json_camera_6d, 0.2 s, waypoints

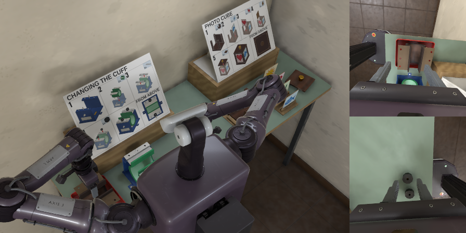R 110 185 1826, -2 64 77, 62 61 -49, 43. L -315 253 1485, -2 64 77, -63 -61 49, 80. Base. Camera 1572, 2 -64 -77
{"right": {"position": [0.110, 0.185, 1.826], "rotation": [0.785, -0.467, 0.407, 0.619, 0.612, -0.492], "gripper": 0.043}, "left": {"position": [-0.315, 0.253, 1.485], "rotation": [-0.776, 0.475, -0.415, -0.631, -0.605, 0.486], "gripper": 0.080}, "base": [0.000, 0.000, 0.000]}

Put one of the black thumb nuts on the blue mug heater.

{"right": {"position": [0.110, 0.195, 1.839], "rotation": [0.785, -0.467, 0.407, 0.619, 0.612, -0.492], "gripper": 0.043}, "left": {"position": [-0.315, 0.253, 1.485], "rotation": [-0.771, 0.478, -0.420, -0.636, -0.605, 0.480], "gripper": 0.080}, "base": [0.000, 0.000, 0.000]}
